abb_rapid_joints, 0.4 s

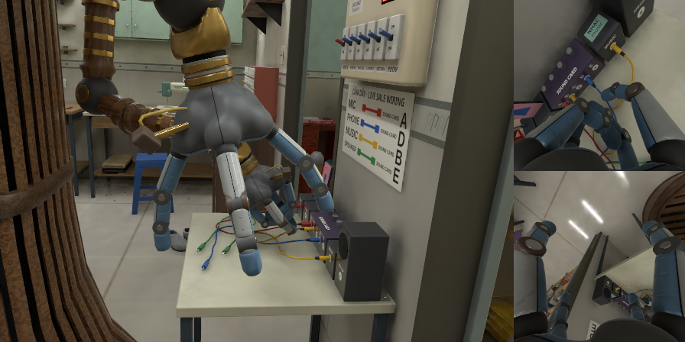R joints 106 76 -127 133 43 -63 -50, 397 -459 1048, 25 0 -97, 1 100 0, 195, tips 0 -110 179, 109 0 179, 0 109 179, -109 0 179. L joints 13 -11 -45 94 -27 -53 123, 554 -42 857, 61 -6 -79, -11 -99 0, 25, tips 0 18 171, -27 0 110, 0 -27 179, 15 0 140. Torso joints 612. Base. Camera 356 -945 1248, 11 96 -26, 99 -10 4
T_ROB_R: MoveAbsJ [106.5,76.2,-127.4,132.9,43.4,-62.7,-49.7], vmax, fine, tool0;
T_ROB_R: g_MoveTo 195.4;
T_ROB_R: Set_thumb [0.0,-109.6,178.9];
T_ROB_R: Set_index [109.4,0.0,179.0];
T_ROB_R: Set_middle [0.0,109.4,179.0];
T_ROB_R: Set_ring [-109.4,0.0,179.0];
T_ROB_L: MoveAbsJ [12.7,-10.6,-44.8,94.2,-27.2,-53.0,123.1], vmax, fine, tool0;
T_ROB_L: g_MoveTo 25.4;
T_ROB_L: Set_thumb [0.0,17.6,171.0];
T_ROB_L: Set_index [-26.7,-0.1,110.1];
T_ROB_L: Set_middle [0.0,-27.4,179.2];
T_ROB_L: Set_ring [14.6,0.0,139.5];
Set_torso [612.0];
Set_base [0.0,0.0,0.0];

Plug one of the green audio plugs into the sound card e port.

T_ROB_L: MoveAbsJ [10.6,-12.6,-38.8,103.5,-12.1,-63.8,98.6], vmax, fine, tool0;
T_ROB_L: g_MoveTo 22.5;
T_ROB_L: Set_thumb [0.0,14.3,167.3];
T_ROB_L: Set_index [-25.8,-0.1,113.8];
T_ROB_L: Set_middle [0.0,-27.3,179.2];
T_ROB_L: Set_ring [21.3,0.0,128.2];
Set_base [0.3,0.0,0.0];
